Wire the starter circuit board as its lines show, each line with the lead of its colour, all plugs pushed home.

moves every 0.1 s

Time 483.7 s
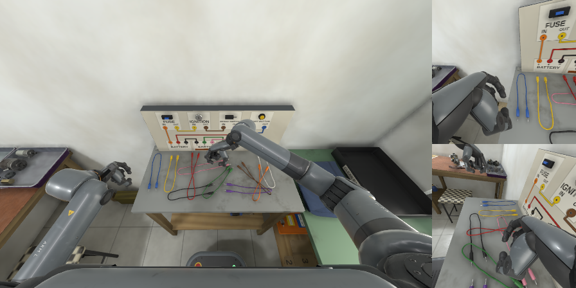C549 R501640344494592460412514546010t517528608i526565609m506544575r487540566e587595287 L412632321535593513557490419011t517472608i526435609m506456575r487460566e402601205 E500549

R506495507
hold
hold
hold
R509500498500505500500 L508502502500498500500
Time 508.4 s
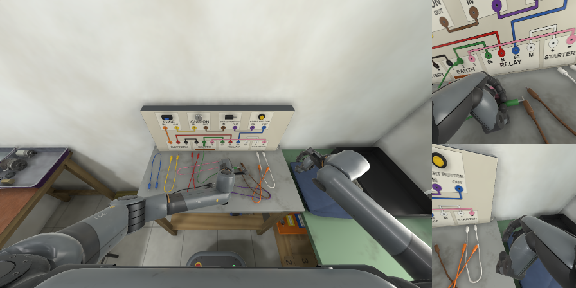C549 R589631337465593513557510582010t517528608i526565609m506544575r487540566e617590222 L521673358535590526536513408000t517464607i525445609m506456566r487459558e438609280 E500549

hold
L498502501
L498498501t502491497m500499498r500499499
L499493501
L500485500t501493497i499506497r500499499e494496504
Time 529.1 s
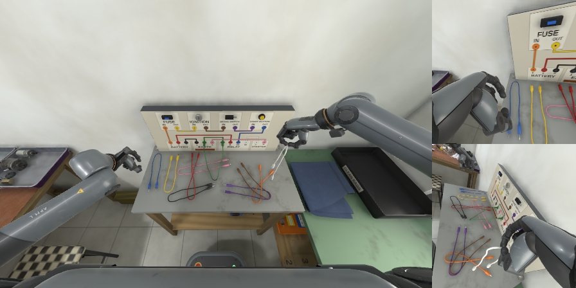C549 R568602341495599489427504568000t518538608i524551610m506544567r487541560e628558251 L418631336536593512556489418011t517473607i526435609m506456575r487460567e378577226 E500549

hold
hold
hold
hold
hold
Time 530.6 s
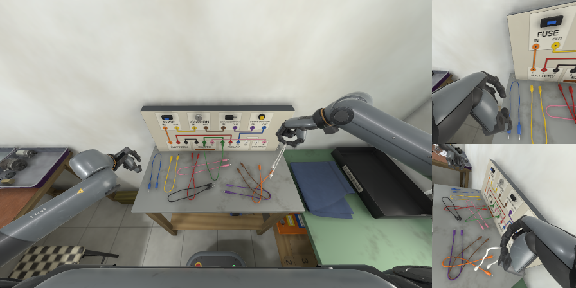C549 R568603344492599486435505576000t518538608i524551610m506544567r487541560e628559252 L418631336536593512556489418011t517473607i526435609m506456575r487460567e378577226 E500549

R497505513497515503500
R497505516496519503500
R497506519495523504500
R497507521495524505500
R497506519496523505500t500505497i500496497r500501499
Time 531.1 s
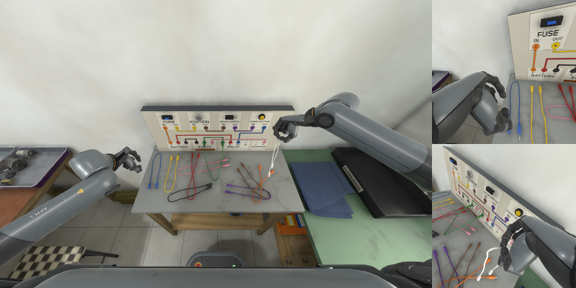C549 R566607354478596483469510595000t518538608i524551610m506544567r487541560e626563258 L418631336535593512556489418011t517473607i526435609m506456575r487460567e378577226 E500549

R497506515497520505500t500506497i499495497m500500499r500501498
R495511507498517505500t500505497i500496497m500501498
R494517499499515504500t500504498i500497498m500500499
R492522487499511502500r500500501
R490524477500508502500m500500501
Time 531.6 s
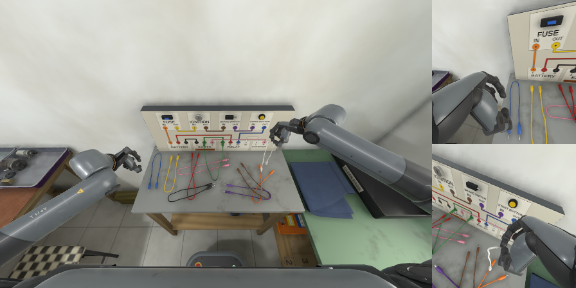C549 R562615353467594487496512599000t518538608i524552609m506544566r487542559e625569257 L418631336536593512556489418011t517473607i526435609m506456575r487460567e378577226 E500549

R488525467500506501500m500500501
R487526460500503500500
R486530459500502500500m500500501
R487534462500502500500
R488537464
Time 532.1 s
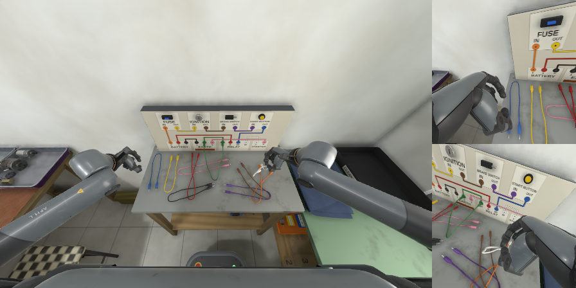C549 R555632332466593490502512599000t518538608i524552609m506544567r487542560e626573242 L418631336536593512556489418011t517473607i526435609m506456575r487460567e378577226 E500549

R489540467500501500500
R490542470500502500500
R491544472
R492546474499501500500e487523479
R493546477e486523481
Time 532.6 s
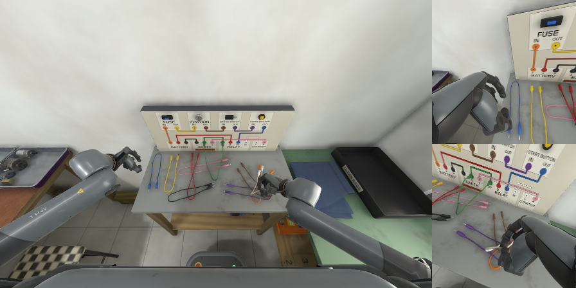C549 R550656317465593490504513599000t518538608i524552609m506544567r487542560e621586229 L418631336536593512556489418011t517473607i526435609m506456575r487460567e378576226 E500549

R495542483500501500500e485522483
R496536488e486518487
R497527492e489513492
R499518495e492509495
R500509498e496505497
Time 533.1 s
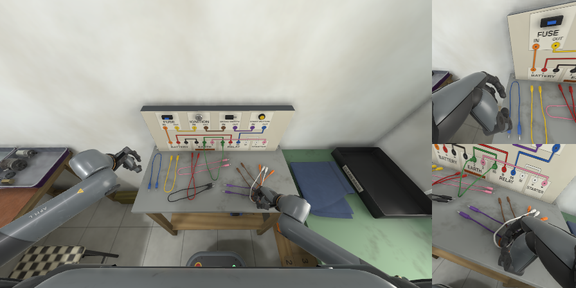C549 R548671311465593490505512599000t517538608i524552609m506544567r487542560e614594222 L418631336536593512556489418011t517473607i526435609m506456575r487460567e378576226 E500549

Re499501499
R500500500500501500500
hold
hold
hold
R501497502
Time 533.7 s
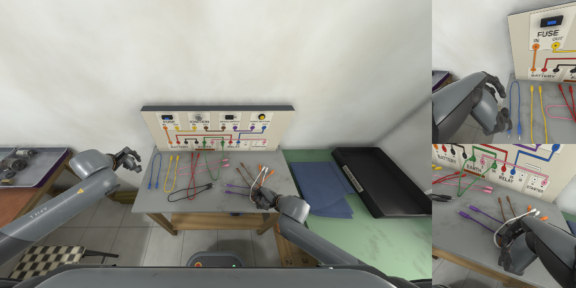C549 R548672311465593491506512599000t517538608i524552609m506544567r487542560e614595222 L418631336536593512556489418011t517473607i526435609m506456575r487460567e378577226 E500549

R502495504
R503493506
R503493509
R505495514
R507498516
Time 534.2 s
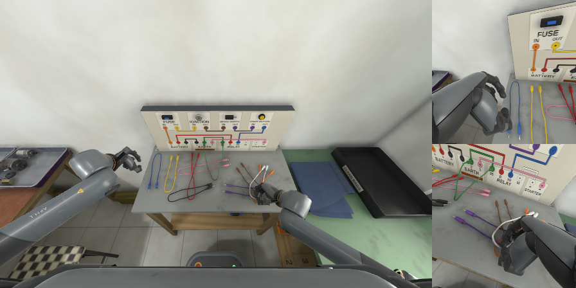C549 R550669316465593491506512599000t517538608i524552609m506544567r487542560e615594225 L418631336536593512556489418011t517473607i526435609m506456575r487460567e378577226 E500549

R507499517
R507500517
R506500515
R505500512
R503500509
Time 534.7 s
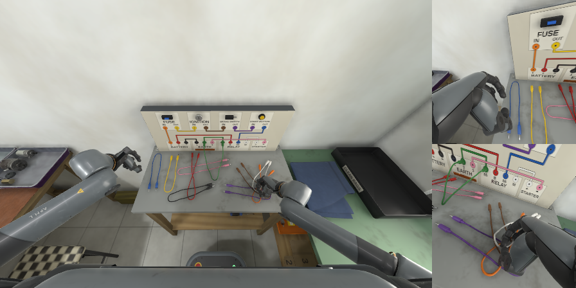C549 R553669324465593491506512599000t517538608i524552609m506544567r487542560e616594232 L418631336536593512556489418011t517473607i526435609m506456575r487460567e378577226 E500549

R502500506
R501500503
hold
hold
Rr500499501
Rt500500499i500501499m500499502r500499502
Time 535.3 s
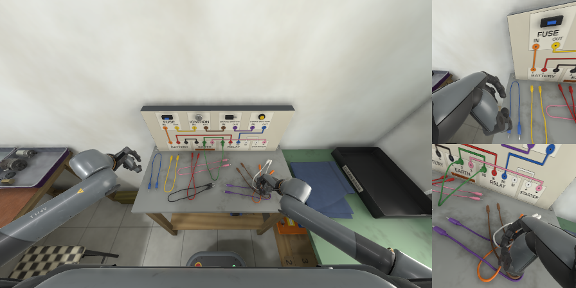C549 R554669326465593491506512599000t517538608i524552609m506544567r487542560e616594233 L418631336536593512556489418011t517473607i526435609m506456575r487460567e378577226 E500549

Rt500494499i501508499m500499505r500499505
Rt500490500i501513500m500500507r500499505
Rt500490501r500499505
Rt500494500
Rm500500501
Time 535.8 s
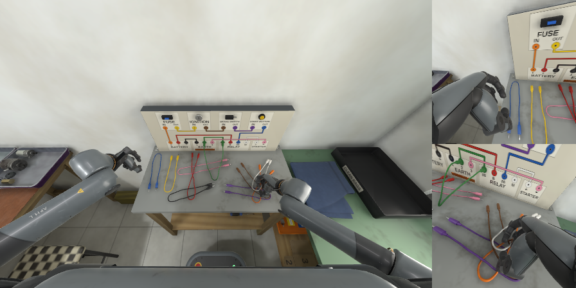C549 R554669326465593491506512599009t517528608i526564609m506544574r487540566e616594233 L418631336536593512556489418011t517473607i526435609m506456575r487460567e378577226 E500549

Ri500501500
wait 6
R500499500
R500495500
R501490500e505493502
R501484501500501500500e507491501
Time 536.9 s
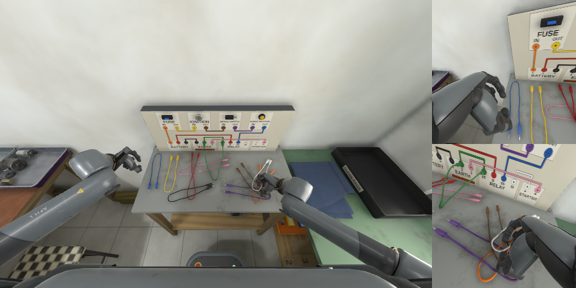C549 R554665326465593491506512599010t517528607i526565609m506544575r487540567e617592233 L418631336536593512556489418011t517473607i526435609m506456575r487460567e378576226 E500549

R501479503501504500500e505493499
R502478507501513500500
R504480511502521501500
R505487514504527501500
R506493517504531500500
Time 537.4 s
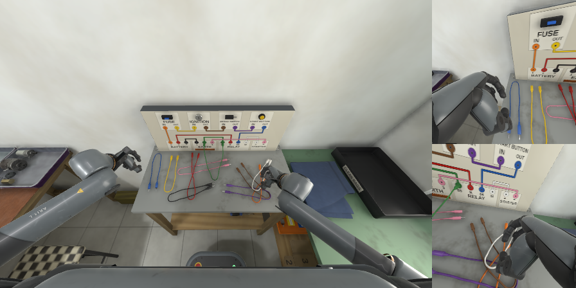C549 R556655332463593508540508591010t517528607i526565609m506544575r487540567e613597229 L418631336536593512556489418011t517473607i526435609m506456575r487460567e378576226 E500549

R506498518504532499500
R505500519504532499500e462533505
R504501519504533498500e462529513
R504502519504533497500e461526519
R504502519504532497500e460522524
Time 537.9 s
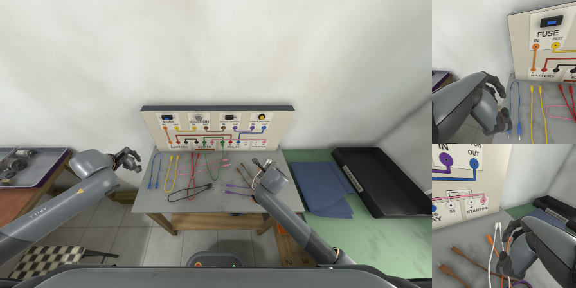C549 R560656343479592533586502551010t517528607i526565609m506544575r487540567e592615233 L418631336535593512556489418011t517473607i526435609m506456575r487460567e378576226 E500549

R504502519503531496500e460518529
R504502519502532496500e460514534
R504501519502532496500e461509539
R504501520501532495500e462503542
R504502520500532495500e462497546
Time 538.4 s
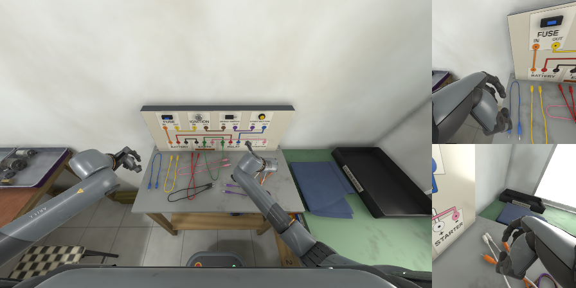C549 R564656354509591540599494492010t517528607i526565609m506544575r487540567e571621252 L418631336536593512556489418011t517473607i526435609m506456575r487460567e378576226 E500549

R504502520500531495500e463490547
R503504519499530496500e465484549
R503508517499528497500
R504511514499523497500
R503514508499514498500
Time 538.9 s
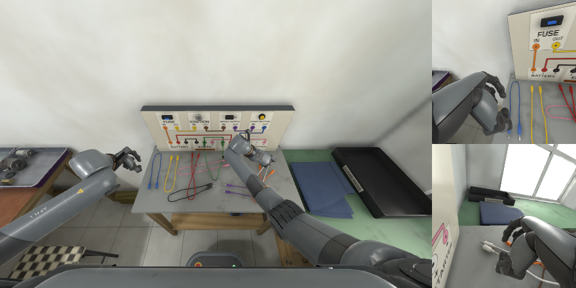C549 R566660363533590528582487445010t517528607i526565609m506544575r487540567e553612277 L418631336536593512556489418011t517473607i526435609m506456575r487460567e378576226 E500549

R501516502499506499500
R501511500
hold
hold
hold
R504504501i500499500
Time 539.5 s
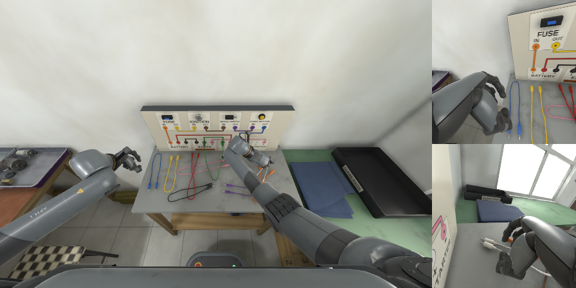C549 R566664363534590526581486442010t517528607i526565609m506544575r487540567e550609281 L418631336536593512556489418011t517473607i526435609m506456575r487460567e378576226 E500549

R508508503t500503500i500497499m500500499r500500499
R514515505501501500500t500502500i500498500m500500501r500501500
R517522506501502501500t500501500i500499500m500499500
R511518504t500502499i500497499m500500499r500500499
R504511501t499500500i500499500m500500499r500499500
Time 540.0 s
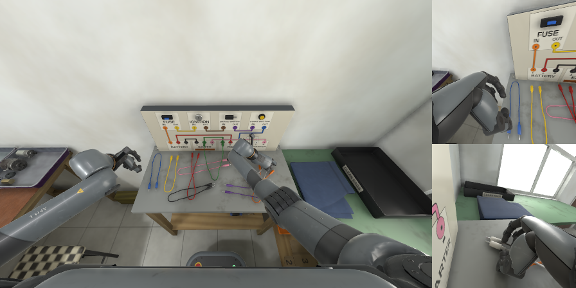C549 R573672366534590526580487441006t518530607i525562608m506543575r487541566e550606285 L418631336535593512556489418011t517473607i526435609m506456575r487460567e378576226 E500549

R500507500t500501500i500498500
R501507499t500502500i500497499m500500498r500500498
R501507499t500504499i500495498m500500497r500500497
R502507499i500496499m500500497r500500497
Rt498498502i500503502m500500503r500500502
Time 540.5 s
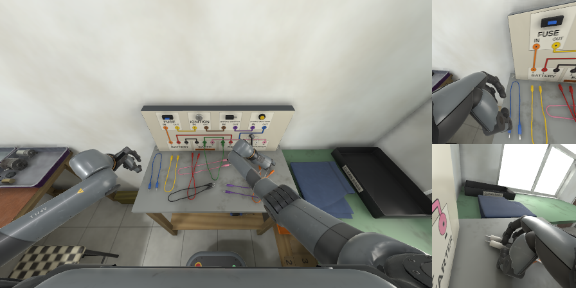C549 R572673367534590528580488441000t519534605i525557606m506544571r487540564e550605286 L418631336536593512556489418011t517473607i526435609m506456575r487460567e379577226 E500549

Rt498497503i500505503
Ri501506503m500500503
Rt498496504
hold
Rt497496504
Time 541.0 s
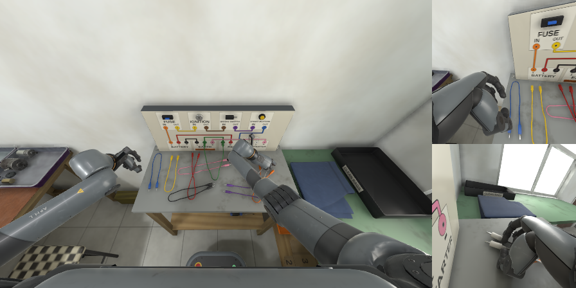C549 R572673367534590527580488441003t518533606i525563610m506544575r487540566e550605286 L418631336536593512556489418011t517473607i526435609m506456575r487460567e379577226 E500549

Rt497495504
hold
hold
Rt497494504i500499500
Rt497495504
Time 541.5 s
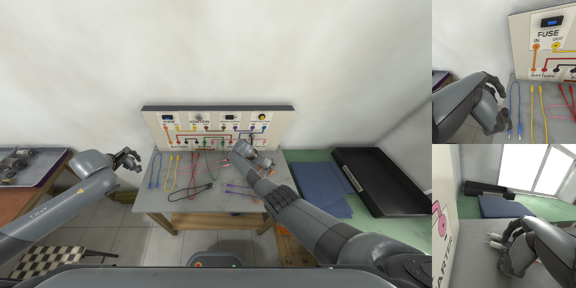C549 R572673367534590528580488441004t518533607i525563610m506544575r487540566e550605286 L418631336536593512556489418011t517473607i526435609m506456575r487460567e379577226 E500549

Rt499502502i500494499
R501507498t499503501
Ri499494500
Ri500495500
Rt499501501i500495500
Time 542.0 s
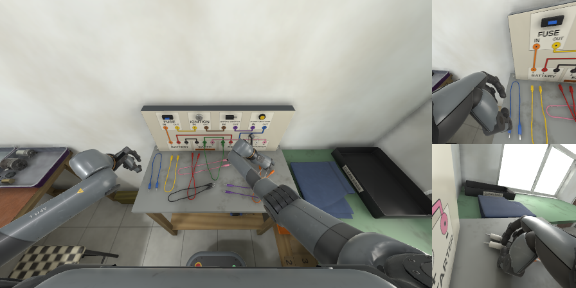C549 R572673367534590527580488441000t519536606i525556609m506544575r487540566e550605286 L418631336536593512556489418011t517473607i526435609m506456575r487460567e379576226 E500549

Rt499499501i500498499
Rt499503499i499495496m500500498r500500498
Rt500507498i500492495m500500497r500500497
Rt500508498i499491495m500500497
Rt500508498m500500497r500500497
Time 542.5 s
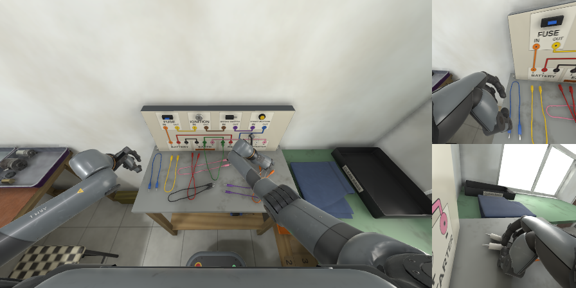C549 R572673366534590527580488441000t519536606i524553608m506544572r487540564e550605286 L418631336536593512556489418011t517473607i526435609m506456575r487460567e379576226 E500549

Rm500500497r500500497
Rm500500497
R502504497m500500497r500500497
R501500496
R499498494t500508497i499492495m500500497r500501497
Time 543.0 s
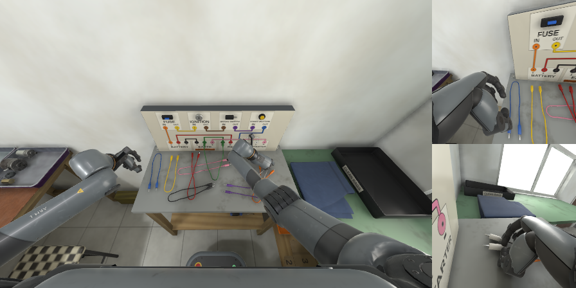C549 R572673366534590527580488441000t518537606i524552609m506544568r487540560e550606285 L418631336536593512556489418011t517473607i526435609m506456575r487460567e379576226 E500549

R496498492
R495498494t501505499i500494497m500500497r500501498
Rt501503499i500496498r500501499
Rm500501498r500501499
R499500500 L500500500
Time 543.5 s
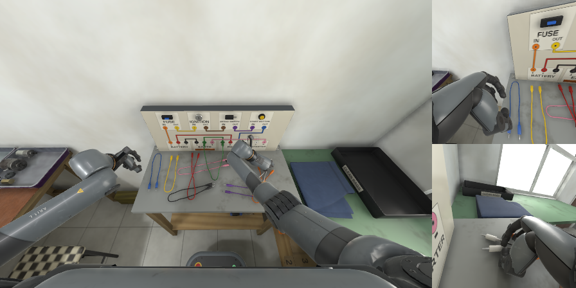C549 R571672363534590526580487441000t517536607i524552609m506544564r487542557e550608282 L418631336536593512556489418011t517473607i526435609m506456575r487460567e378576226 E500549

R500500500t501504499m500501500
R500498499
R500494499
R500489498
R500484498
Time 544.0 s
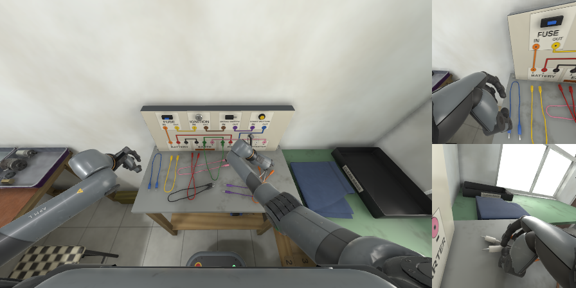C549 R570669363534590527580487441000t516536607i524552609m506545564r487542557e551609281 L418631336536593512556489418011t517473607i526435609m506456575r487460567e378576226 E500549

R497478498501495500500
R492472499502488500500
R486474501503481501500m500499501r500500501
R481480504505474502500m500499502r500500502e521515472
R481489509505473502500
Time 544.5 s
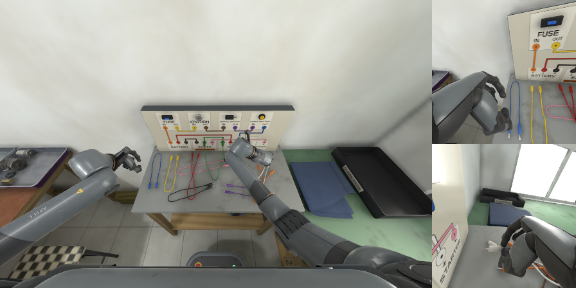C549 R564656364523589539593492465000t516536607i524552609m506544565r487542558e558616270 L418631336536593512556489418011t517473607i526435609m506456575r487460567e378576226 E500549

R484497516504478502500m500500502r500499502
R490502520503486502500m500500502r500499502
R496506519501494501500 L500501501
R500506513
hold
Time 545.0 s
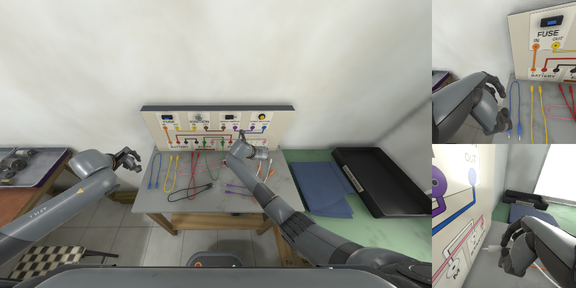C549 R559657373511588547599494487000t516536607i524552609m506544568r487541560e561616270 L418631336536593512556489418011t517473607i526435609m506456575r487460567e378576226 E500549

hold
Rm500500499r500501499
hold
R500501501501501501500m500500498
R500501504503507505500r500500499
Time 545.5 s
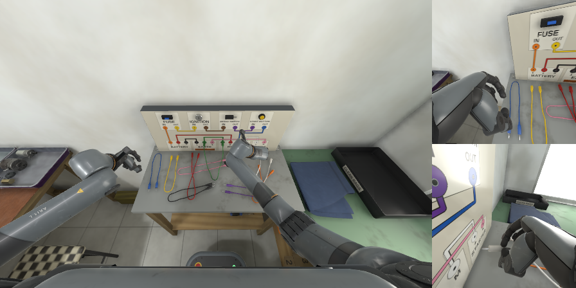C549 R559657373511587547599495486000t516536607i524552609m506544567r487542559e561616270 L418631336536593512556489418011t517473607i526435609m506456575r487460567e378576226 E500549

R501501506505513508500
R501501506505514508500
R500502506505513508500
R500501505504511507500
R501501504503509506500
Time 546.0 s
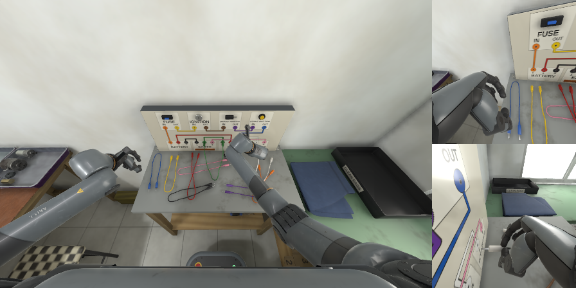C549 R559658376510585552592512463000t516536607i524552609m506544566r487542559e555613275 L418631336536593512556489418011t517473607i526435609m506456575r487460567e378576226 E500549

R501500503503506504500
R500500502502503502500
R500500502
R500498503
R500497503
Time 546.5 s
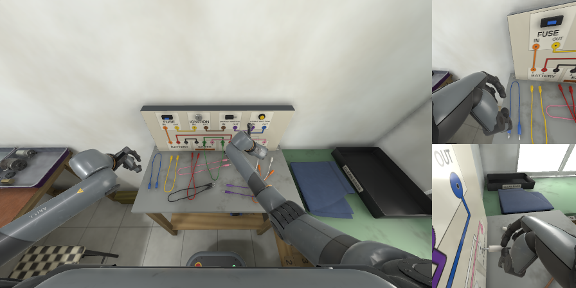C549 R559658378510584554589517458000t516536607i524552609m506544566r487542559e554612277 L418631336536593512556489418011t517473607i526435609m506456575r487460567e378576226 E500549

R500496502
R499495500501500500500
R499493500502500500500
R499493500502500500500
R500493500502500500500
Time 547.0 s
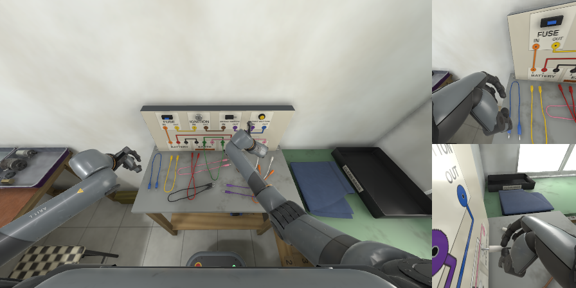C549 R559655379510582556589518459000t516536607i524552609m506544566r487542559e554612276 L418631336536593512556489418011t517473607i526435609m506456575r487460567e378576226 E500549

R499493501503500500500r500500499
R499494502m500501499
hold
hold
hold
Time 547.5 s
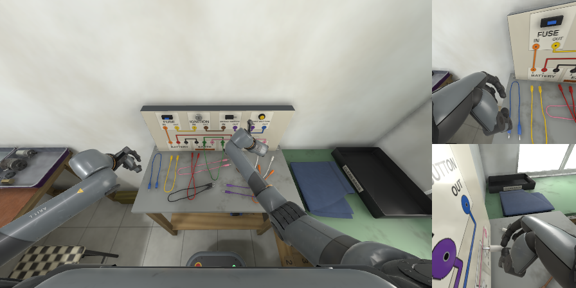C549 R559653379510581558589519459000t516537607i524552609m506545565r487542558e554612276 L418631336536593512556489418011t517473607i526435609m506456575r487460567e378576226 E500549

hold
R501500497
R501501494
R501510489500499500500
R500518487
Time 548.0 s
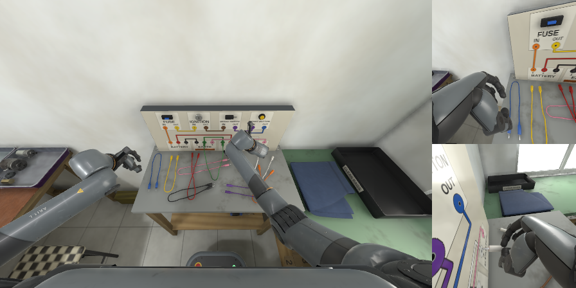C549 R559654376509581558590519460000t516537607i524552609m506545565r487542558e555614273 L418631336536593512556489418011t517473607i526435609m506456575r487460567e378576226 E500549

R501516491e505504492
R501509497
R501505500
hold
hold
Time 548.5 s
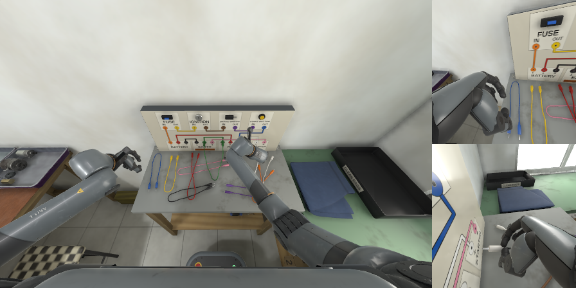C549 R559660374509581558590519460000t516537607i524552609m506545565r487542558e556615271 L418631336536593512556489418011t517473607i526435609m506456575r487460567e378576226 E500549

hold
hold
hold
R501499503499501494500
R503498507498502487500
R503499508497501486500
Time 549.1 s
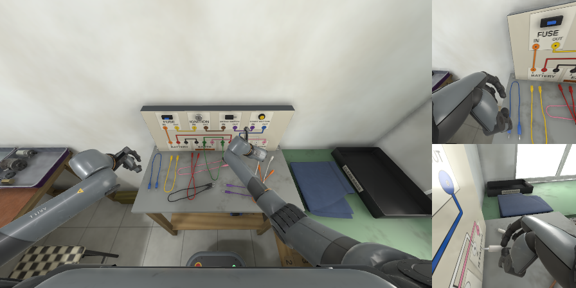C549 R560659376520580556591507458000t516537607i524552609m506545565r487542558e554613275 L418631336536593512556489418011t517473607i526435609m506456575r487460567e378576226 E500549

R503499506498501488500
R502498504499501492500
R502498502499501495500
R501499502
R499499503
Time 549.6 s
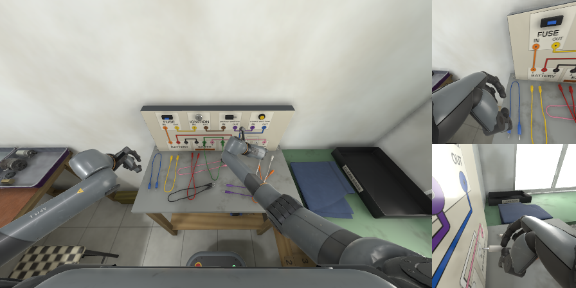C549 R561658378530579554590495457000t516537607i524552609m506545565r487542558e552610280 L418631336536593512556489418011t517473607i526435609m506456575r487460567e378576226 E500549

R498497503
R498496502
R498495500501500500500
R498493499502499500500
R497492500502499500500i500495498
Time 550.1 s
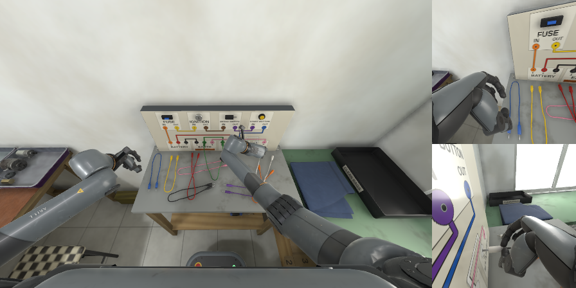C549 R560656378529578556590496458000t516536608i524552609m506545565r487542558e552610280 L418631336536593512556489418011t517473607i526435609m506456575r487460567e378576226 E500549

R497493501502499500500t502505498r500501499
R497493502502499500500t502506497i499494497m500500499
R498494503502499500500t503507496i500493496
R498496503t503508496
Rt503509496i499492495
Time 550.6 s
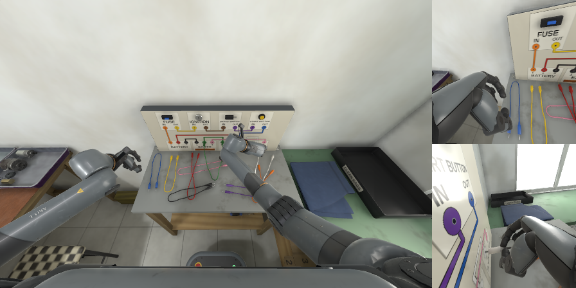C549 R559653379529576558591498459000t515536608i524552609m506545564r486543557e552610279 L418631336536593512556489418011t517473607i526435609m506456575r487460567e378576226 E500549

R500500501
Rt504510495i499491494
hold
hold
hold
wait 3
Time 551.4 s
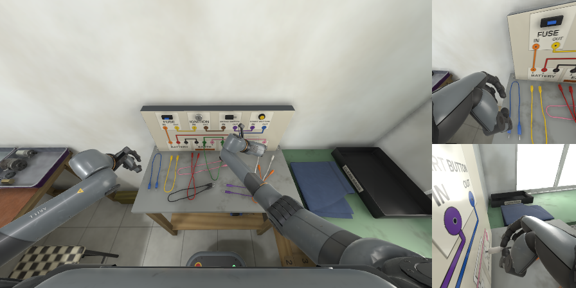C549 R559653379529576558591498459000t515537608i524552609m506545564r486543557e552610279 L418631336536593512556489418011t517473607i526435609m506456575r487460567e378576226 E500549

hold
hold
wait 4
R500500497
R500501493
R502508487t503509496i499491495
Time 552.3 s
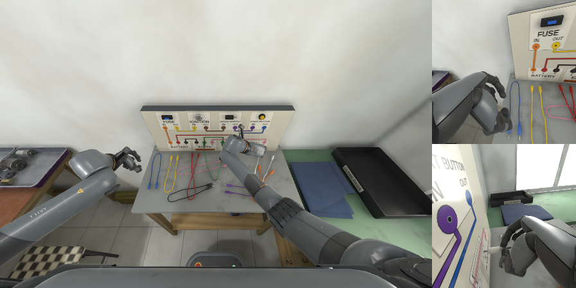C549 R559654377528576558591498459000t515537608i524551609m506545564r486543557e553611278 L418631336536593512556489418011t517473607i526435609m506456575r487460567e378576225 E500549

R504514483t503510495i499491494
R504513488t503507496i500493496m500500499
R503508496t503505498i500496498
hold
Rm500500501
